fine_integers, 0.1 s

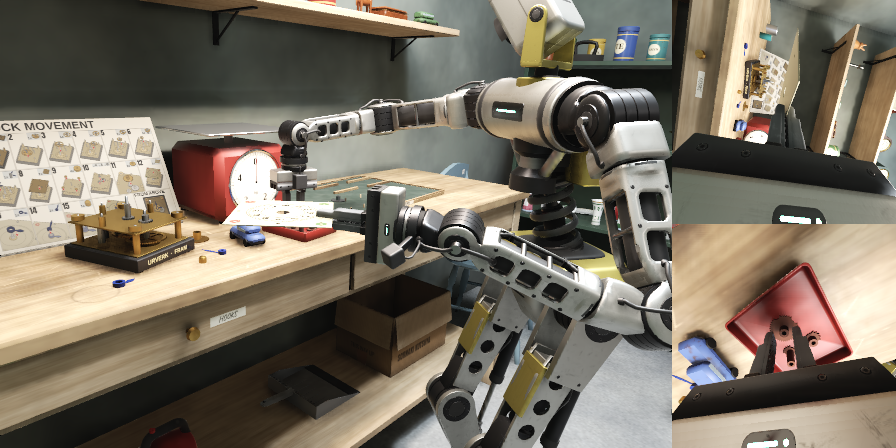R 496 -315 40, 0 0 -100, -93 -37 0, 24. L 486 171 168, 86 -50 0, 0 0 100, 1. Base. Camera 598 915 370, -17 -95 -27, -99 16 3
49559,-31528,4044,25956,-17668,17,2394,48597,17128,16779,14177,8102,8136,135,0,0,0

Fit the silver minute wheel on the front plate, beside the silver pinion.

49007,-32300,7644,25957,-17682,7,2394,48567,17111,16881,14109,8056,8168,0,-3,-3,0
